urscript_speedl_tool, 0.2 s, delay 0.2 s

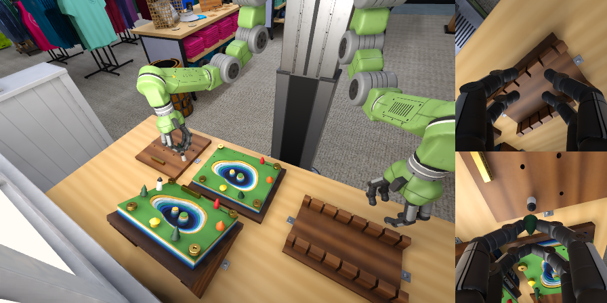R -224 515 547, 12 99 -12, 71 0 70, 9, tips 19 -13 145, 18 12 146, -18 6 143, -18 -6 143. L 346 491 251, 0 100 0, 26 0 -97, 34, tips 18 25 147, 18 -25 147, -18 -24 146, -18 24 146. Base. Camera 622, -7 71 70, 100 10 0

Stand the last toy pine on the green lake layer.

speedl(in_tool([-0.191, 0.036, 0.051, -0.02, 0.00, -0.10]), a=5) # right
rq_move(255) # right
set_thumb([0.000, 0.000, 0.000]) # right
set_index([0.000, 0.000, 0.000]) # right
set_middle([0.000, 0.000, 0.000]) # right
set_ring([0.000, 0.000, 0.000]) # right
speedl(in_tool([0.001, 0.001, 0.001, 0.00, 0.00, 0.00]), a=5) # left
rq_move(188) # left
set_thumb([0.000, 0.000, 0.000]) # left
set_index([0.000, 0.000, 0.000]) # left
set_middle([0.000, 0.000, 0.000]) # left
set_ring([0.000, 0.000, 0.000]) # left
set_base([0.000, 0.000, 0.00])
